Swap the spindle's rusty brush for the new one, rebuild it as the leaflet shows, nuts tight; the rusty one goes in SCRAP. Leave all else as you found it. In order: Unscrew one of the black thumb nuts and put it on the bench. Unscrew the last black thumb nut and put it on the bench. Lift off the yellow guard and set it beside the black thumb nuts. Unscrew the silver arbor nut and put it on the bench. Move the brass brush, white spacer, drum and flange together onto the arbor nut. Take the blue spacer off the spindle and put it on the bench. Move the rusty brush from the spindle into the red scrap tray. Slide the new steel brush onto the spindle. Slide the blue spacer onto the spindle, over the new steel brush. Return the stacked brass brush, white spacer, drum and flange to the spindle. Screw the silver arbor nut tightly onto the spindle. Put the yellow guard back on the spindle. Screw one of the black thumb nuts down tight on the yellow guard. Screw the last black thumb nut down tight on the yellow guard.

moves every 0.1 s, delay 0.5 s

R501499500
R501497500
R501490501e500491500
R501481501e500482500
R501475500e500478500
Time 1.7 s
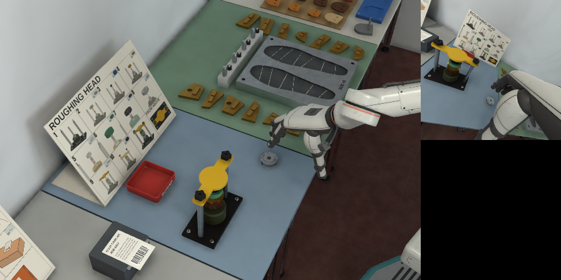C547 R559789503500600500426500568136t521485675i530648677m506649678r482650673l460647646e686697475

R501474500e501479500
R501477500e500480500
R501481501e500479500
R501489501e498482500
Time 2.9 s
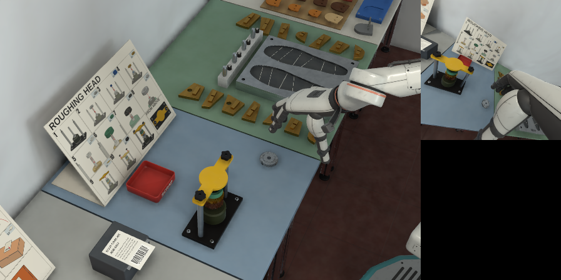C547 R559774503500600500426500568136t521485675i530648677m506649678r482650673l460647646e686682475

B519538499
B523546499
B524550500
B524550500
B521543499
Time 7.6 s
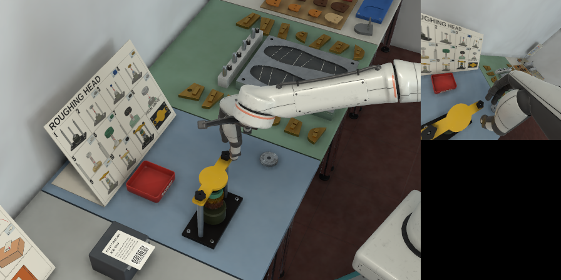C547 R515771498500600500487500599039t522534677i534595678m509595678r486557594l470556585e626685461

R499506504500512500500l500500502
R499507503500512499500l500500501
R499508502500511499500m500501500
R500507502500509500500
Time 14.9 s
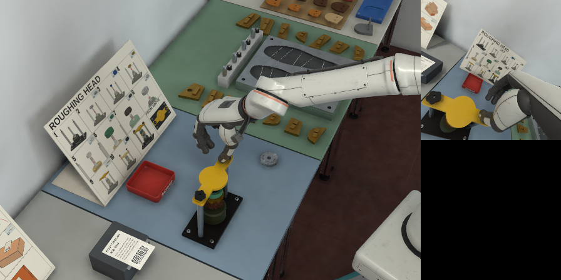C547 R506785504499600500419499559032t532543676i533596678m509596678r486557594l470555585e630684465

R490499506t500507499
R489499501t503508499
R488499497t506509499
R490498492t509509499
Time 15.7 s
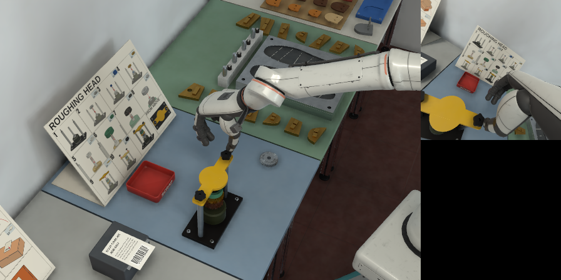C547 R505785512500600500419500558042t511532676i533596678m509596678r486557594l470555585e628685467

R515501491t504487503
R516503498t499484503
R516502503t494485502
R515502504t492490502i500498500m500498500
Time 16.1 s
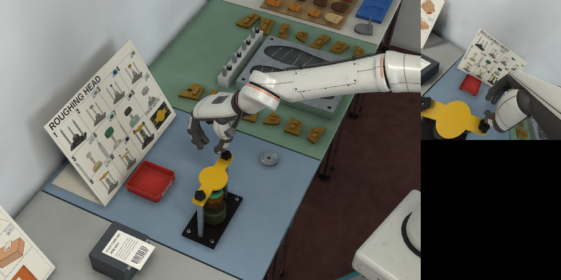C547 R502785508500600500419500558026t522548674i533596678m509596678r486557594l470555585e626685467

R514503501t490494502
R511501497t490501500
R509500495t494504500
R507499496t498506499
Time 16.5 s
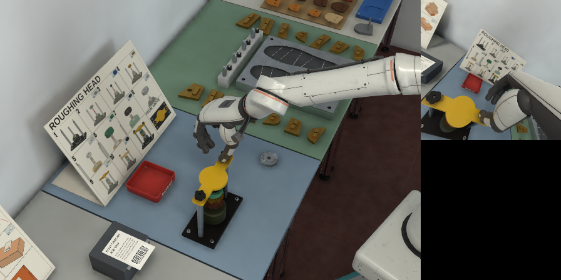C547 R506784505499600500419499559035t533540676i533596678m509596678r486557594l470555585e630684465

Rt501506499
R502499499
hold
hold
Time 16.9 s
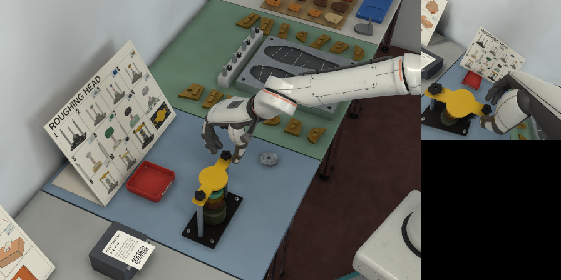C547 R511785504500600500419500559040t522532678i533594678m509594678r486557594l470555585e634684464

R496499504t500498500i500502500m500502500
R492498509
R495499513
R500499515
R499499516t499505499
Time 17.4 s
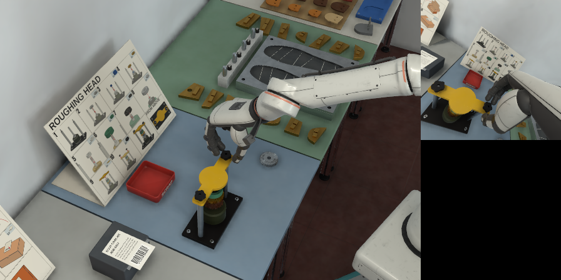C547 R512785503500600500419500559034t521538677i533594678m509594678r486557594l470555585e636683463

R495499516t499508499
R489499511t500509499
R485499505t502510499
R484499499t504509499
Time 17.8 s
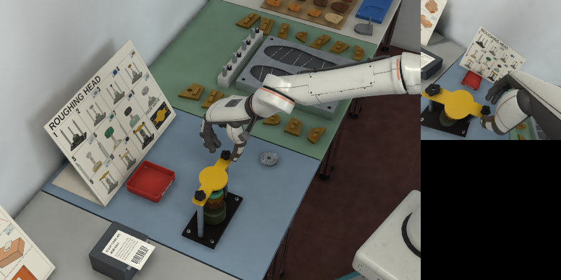C547 R510785506500600500419500559042t522532677i533596678m509596678r486557594l470555585e633684464

R486499493t505505499
R487499487t507503500
R489499482t508499500
R499499480t504497501
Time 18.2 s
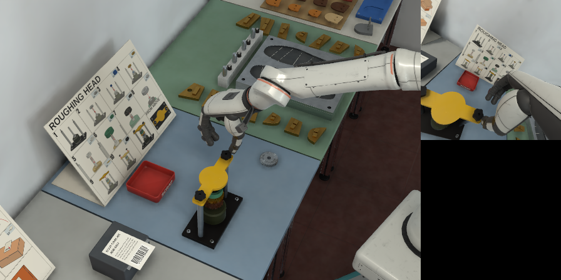C547 R508785512500600500419501558041t518533677i533596678m509596678r486557594l470555585e630684466

R509499481t499495501
R518498487
R522499492
R523499502t498498500
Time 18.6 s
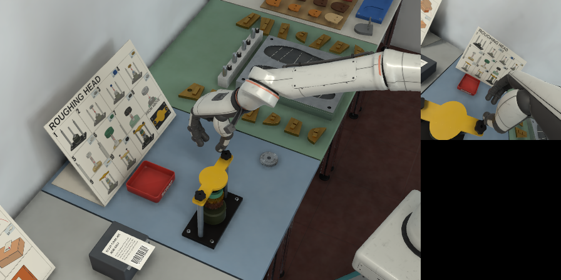C547 R501785510500600500419500558031t521543675i533596678m509596678r486557594l470555585e624686467

R521499508t498500500i500498500m500498500
R515500506t498501500
R509500500t498502500
Rt500501500
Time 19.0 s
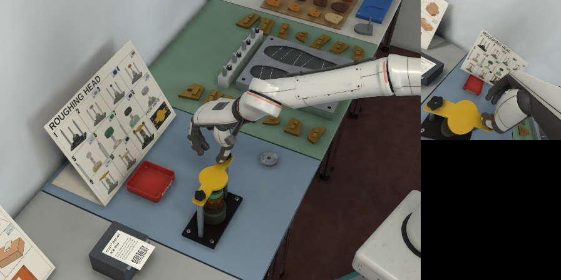C547 R503785503500600500419500559036t523539677i533596678m509596678r486557594l470555585e628685465

R502499499
hold
hold
R501499500500508500500
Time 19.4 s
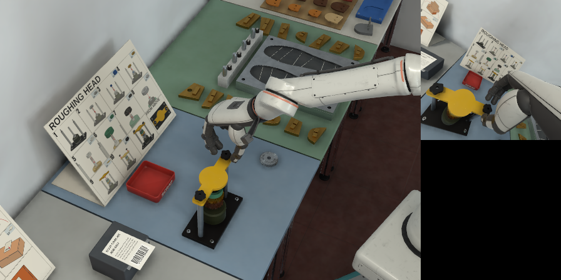C547 R511785504499600500419499559036t522537677i533595678m509595678r486557594l470555585e635683464

R501499500500518500500
R500499500500527500500
R500500500500536500500
R500500500501542500500
R500500500501546499500
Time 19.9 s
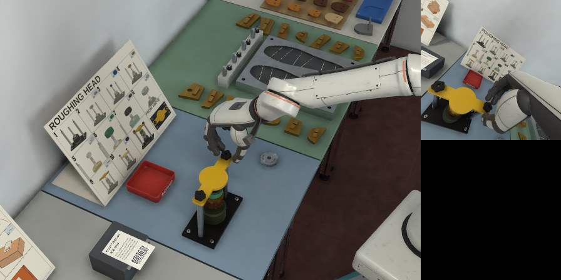C547 R513785503500600500419500559034t521539677i533594678m509594678r486557594l470555585e636683463

R500500500500547498500
R500501499500547498500t500502500i500497500m500498500
R500501499500543499500t500507500i500494500m500493500
R500501499500537499500t500511500i500494500m500489500
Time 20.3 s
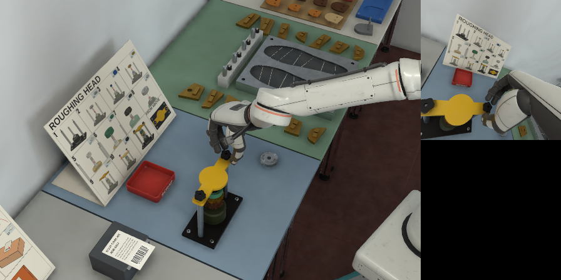C547 R512785503499600499447500585034t521539677i533594678m509594678r486557594l470555585e631684463

R501501500500524498500t500505500i500493500m500494500
Rt501502499i500498499m500499499
R502501501499502499500t502507497i499495498m500497497r500500498l500500498
Rt503514496i499493498m500494497r500500496l501500496
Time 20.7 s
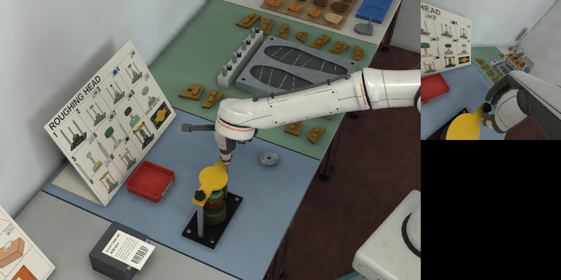C547 R512785504499600500516500599033t521539677i533593678m509593678r486557594l470555585e612690463

R501500500t503516496i499493498r500500496
Rt503517496i499492498m499494498r500500496l501501496
R501500500500499500500r500500496l501501496
R502500501500489500500r500500496
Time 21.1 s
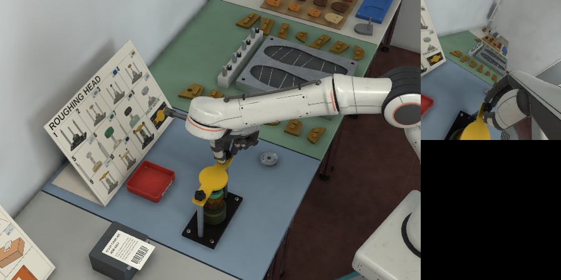C547 R512785504500600501550499587022t520543677i534588679m509587679r486557594l470555585e600696464

R502499501500476500500i498491497r500501496l500501497
R502499501500464500500r499501496l500501497
R502499501500456501500
R502499501500452501500r499501496l500501497
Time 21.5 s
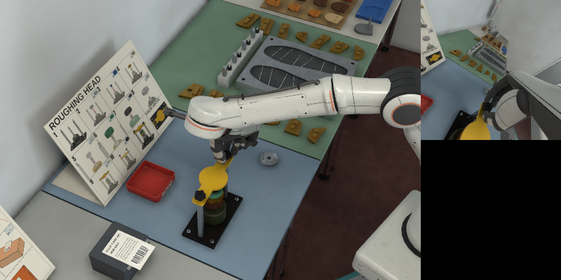C547 R512785504500600501550499586020t520545676i534587678m509585677r486557590l470556581e600697464

R502499501500452501500
R502499500500455502500
R502499500500460502500m501496498r500502498l500501498
R502500500500466502500
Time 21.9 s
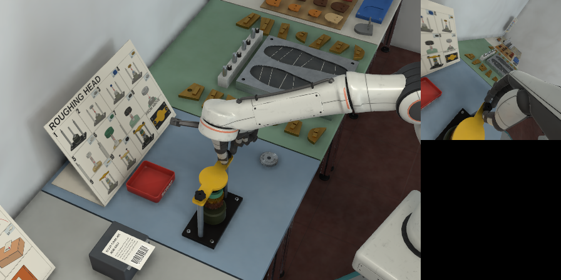C547 R512785504501600500520500598019t521545677i534587678m508584677r486557585l470557576e609691463

R502500500499470502500
R502500500499474501500t501515495r500502499
R502500499499478501500
R502500499499480501500
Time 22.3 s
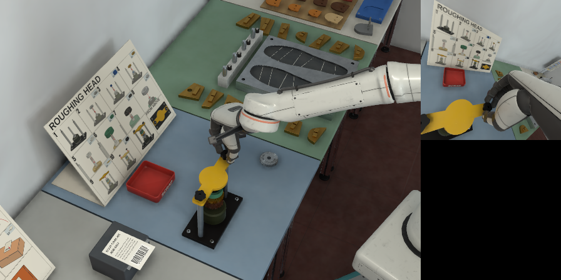C547 R512785504501600500451501587019t522545677i534588678m508584677r486558581l469558573e628685463

R502500499499482501500
R502499499499482501500
R502499499499483501500
R502499499499482501500
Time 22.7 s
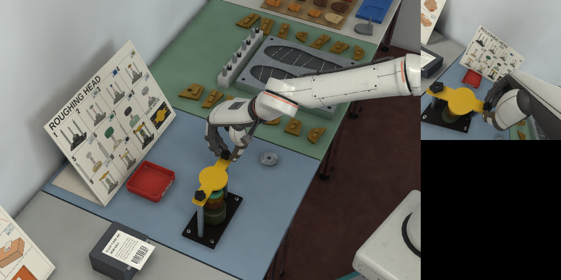C547 R512785504501600500418501557020t522546676i534588678m509585677r486560580l469559572e635683464

R501499498499481500500
R501499498499480500500
R502499498498478500500
R502499499498475501500
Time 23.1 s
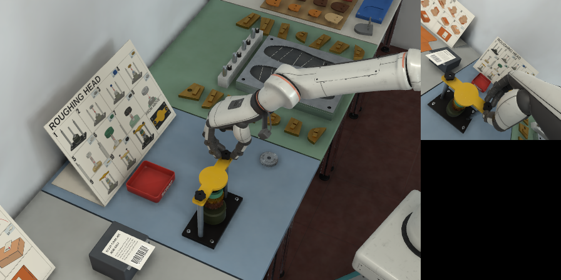C547 R512785504501600501405500531020t521546676i534589678m509586677r486561579l469559572e636683465

R502499499498472501500
R502499499499468500500
R501499498499464499500
R502498499499460499500
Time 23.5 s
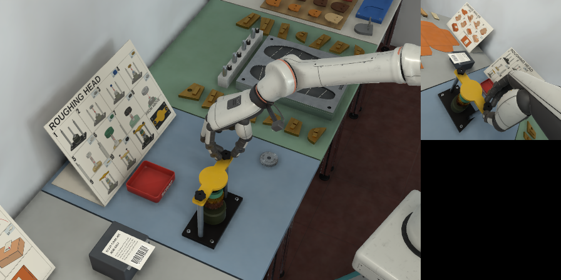C547 R512785504501600501400501503020t521546676i534588678m509586677r486561579l469559572e633684467

R502499499498456499500
R502499500498455499500
R502500500499454499500t505515497i498490497
R502500500499457498500
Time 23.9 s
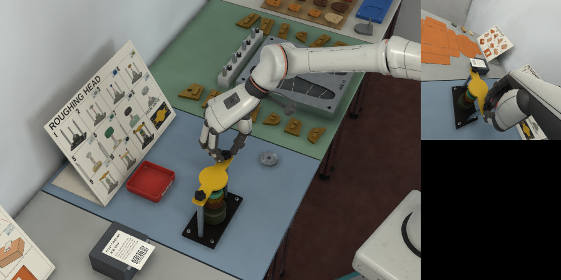C547 R512785504500600501407500462020t520546676i534588678m509587678r486561579l469559572e626686473

R501500500499462498500
R501500500499470497500
R502498500500484497500
R502496499
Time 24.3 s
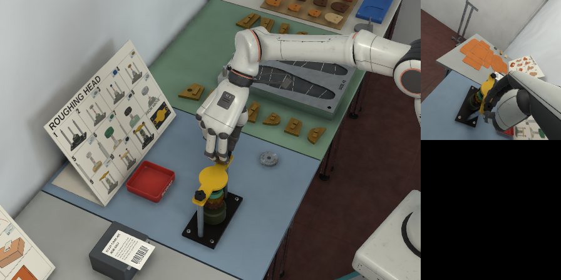C547 R512785504500600501442500418020t519546676i534587678m509587678r486561579l469559572e610694483

hold
Rt505516495m499495499
R502499500
hold
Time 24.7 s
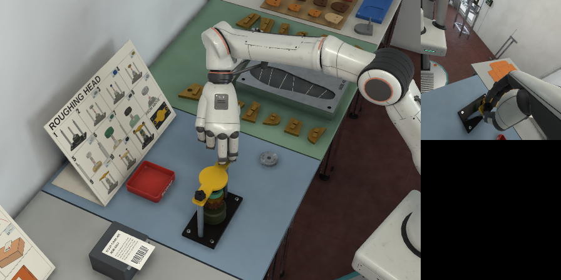C547 R512785504499600500505500400020t520545677i533587678m509586677r486561579l469559572e596705489

R503498500
R503493500500501500500
R504488498500503500500
R510484491500507500500
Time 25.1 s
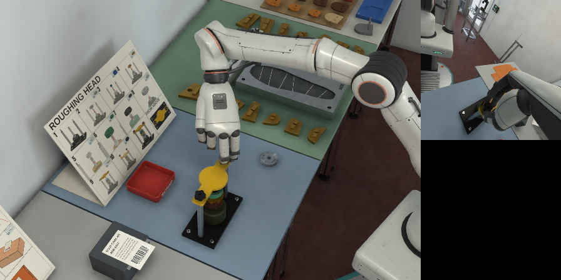C547 R512784504501600500510500400020t521545677i533587678m509585677r486561579l469559572e594707489

R517485482500512500500t501516496
R525488473500516500500
R530493467500518500500
R531499466500518501500
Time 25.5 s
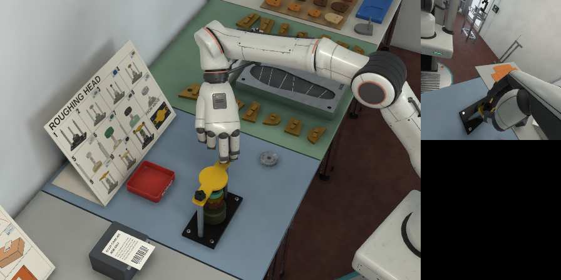C547 R512783504501600500509500400020t522545676i533588678m508585678r486561579l469559572e594707489

R529505469500518501500
R526518473499519500500
R522531476499519500500t500515495
R517542481500519501500
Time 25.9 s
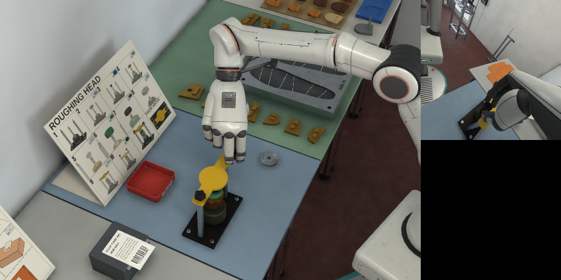C547 R519778497502600500492500400020t522545677i533588678m508585678r486561579l469559572e605697483

R513547486500518501500
R510551491500516501500
R507552494500515501500
R505552496500514502500
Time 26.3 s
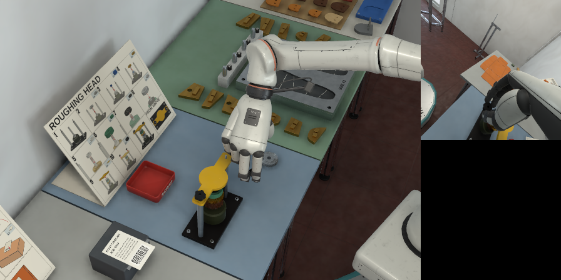C547 R531781483502600500465501406020t522545677i533588678m508585678r486561579l469559572e625686472

R504552498501513502500
R503547499501512501500
R502539500501509501500
R501525501501505502500
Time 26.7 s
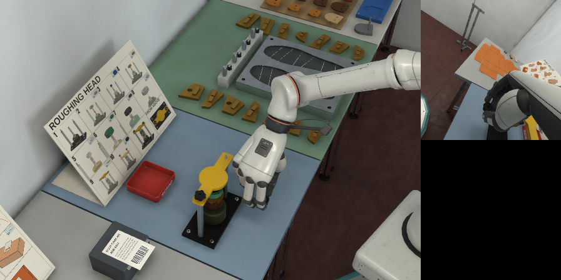C547 R537801476502600500441501420020t521546676i533588678m508585678r486561579l469559572e631684468

R501514501t502512497i499491497m500497498
R500505501t501505499i500497499m500499499
Rt500499500i500501500m500501500
Rt500499500
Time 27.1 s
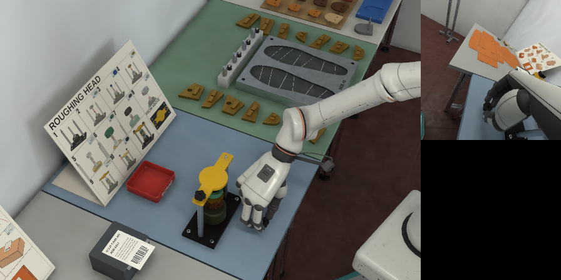C547 R539824475503600499426502433020t521546676i533588678m508585678r486561579l469559572e625686471

Rt500498500i499502500m500502500
Rt500498500i500502500m500502500
Rt500495500i500505500m500506500r500499501l500499501
Rm500506500r500498506l501498505
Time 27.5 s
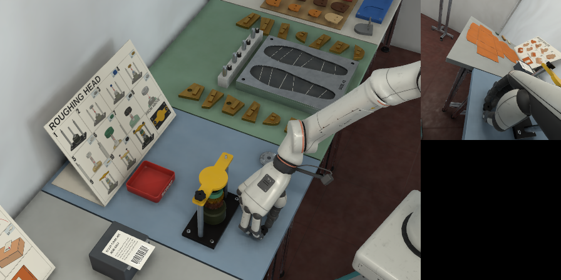C547 R539831475502600500423501437020t521545676i534588678m508586678r486561579l469559572e620688473

Rt501497500r500498505l501496506
R501499500r500498509l501498508
R501494500m501501500r500499506l500499504
R502487500500501500500t500499500m501502500r499500505l501500503
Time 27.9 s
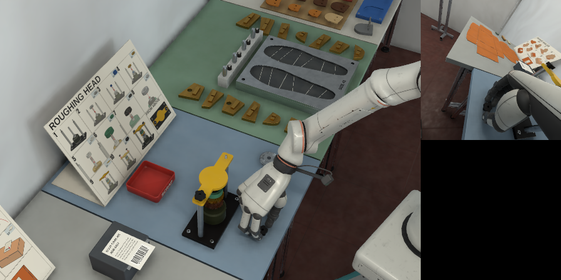C547 R539831475501600500423501436025t521543676i533591678m508588678r486561579l469559572e621688473

R501474500500505500500r500500503l501500502
R501462499500510500500m500501500r500500503l501500502
R501452499500515500500l500500503
R501448500500518500500r500499502
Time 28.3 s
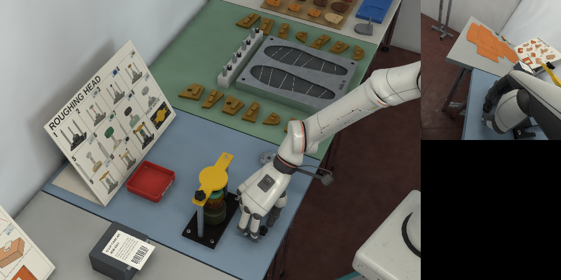C547 R539831475501600500423501436034t521539676i534595678m508594678r486559586l469555578e621688473

R501448500500518500500
R501450499500518499500
R501451500500518499500
R500453500500517500500
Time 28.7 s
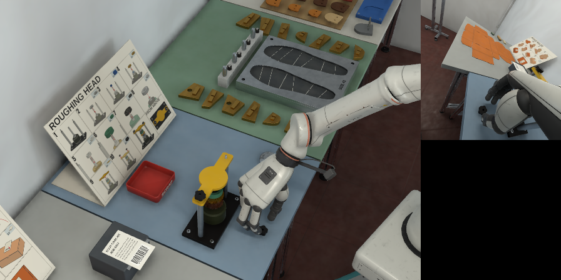C547 R538823475501600500420501441036t521538676i534595678m509595678r486558591l470555582e630685468

R499460500500516500500
R497467500501516499500
R494474500501517499500
R493480499500517499500
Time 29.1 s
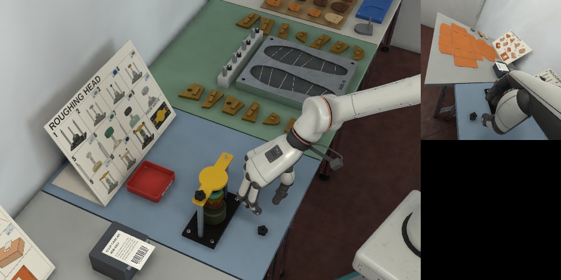C547 R539799475500600500406500467036t521538676i534595678m509595678r486557594l469555584e651682459

R491484499500517500500
R489488499501517500500
R487491499501519500500
R486494499501520499500
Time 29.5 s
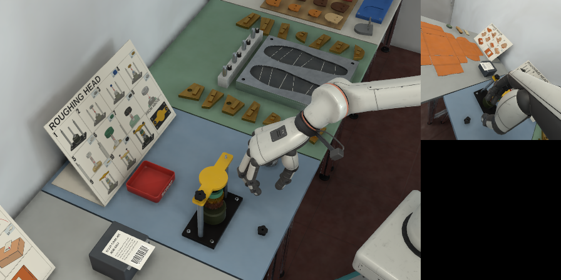C547 R538781475500600500400500492036t521538676i534595678m509595678r486557594l469555584e664684455

R484496499501521499500
R481499498500524500500
R478500498501527501500
R476500498501529500500
